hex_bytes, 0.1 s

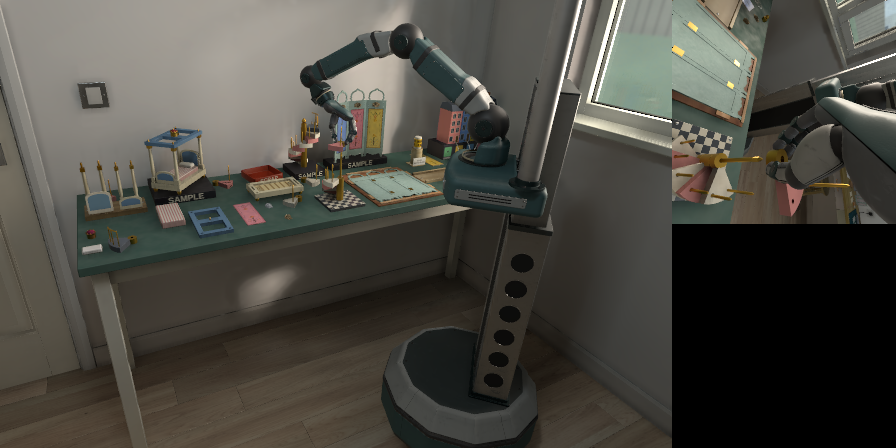R 32 453 1547, -3 93 -36, 100 1 -6, 17, tips 14 31 124, 21 61 125, 4 64 125. Base. Camera 1479, 1 45 89, 100 -3 0

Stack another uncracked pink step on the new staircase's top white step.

8087FF8118077F67FAFBD800800800800800800800800800800800800
